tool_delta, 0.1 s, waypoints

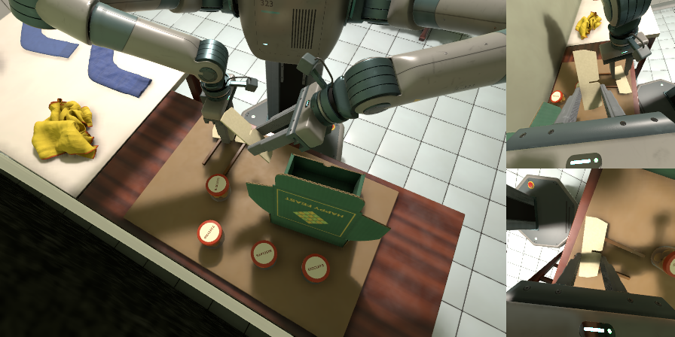R -124 712 501, 0 100 0, -26 0 -97, 47. L -28 545 358, -71 69 11, 29 14 95, 47. Camera 746, -7 88 47, 100 7 0

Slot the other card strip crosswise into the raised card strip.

R500500490499500498495 L514499515500499500495
